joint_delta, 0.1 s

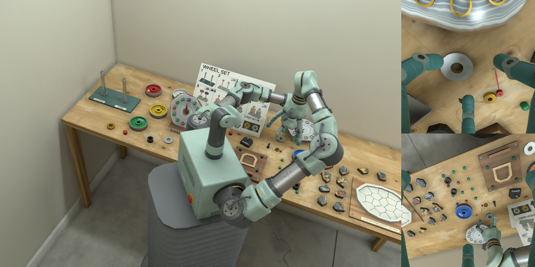R joints 130 3 -86 81 -94 125 129, 379 60 397, 0 0 -100, 0 100 0, 142, tips 0 -82 147, 71 41 147, -71 41 147. L joints 87 39 -93 66 -121 101 -54, 607 325 40, 0 0 -100, 64 -77 0, 69, tips 0 43 145, 36 -21 145, -37 -21 145. Torso joints 362. Base. Camera -412 -822 1409, 30 65 -70, 94 -33 10

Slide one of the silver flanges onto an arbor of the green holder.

L493501501497499492503501t500500500i500500500m500500500 B500500500
